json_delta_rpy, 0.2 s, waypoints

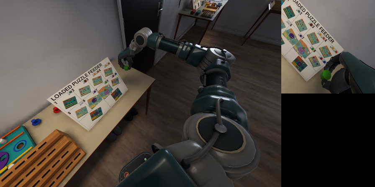R 586 -259 263, 1 0 -100, 81 59 1, 22, tips 15 28 124, 23 65 125, 6 65 125, -10 43 56, -22 42 51. Base. Head -34 54. Camera 113 -46 690, 48 -33 -82, -57 -82 0

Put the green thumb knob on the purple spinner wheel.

{"arm": {"position": {"x": 0.3, "y": 11.4, "z": 51.1}, "rotation": {"roll": 0.0, "pitch": 0.0, "yaw": 2.0}, "grip": 0.08, "thumb": {"thumb_x": 1.2, "thumb_y": 10.2, "thumb_z": -2.3}, "index": {"index_x": -0.9, "index_y": -6.2, "index_z": -1.7}, "middle": {"middle_x": -0.1, "middle_y": -3.9, "middle_z": -1.5}, "ring": {"ring_x": -0.1, "ring_y": -0.3, "ring_z": 0.1}, "little": {"little_x": 0.6, "little_y": -0.4, "little_z": 0.2}}, "base": {"forward": 0.0, "left": 0.1, "turn_left": 0.0}, "head": {"pan": 0.1, "tilt": 0.0}}
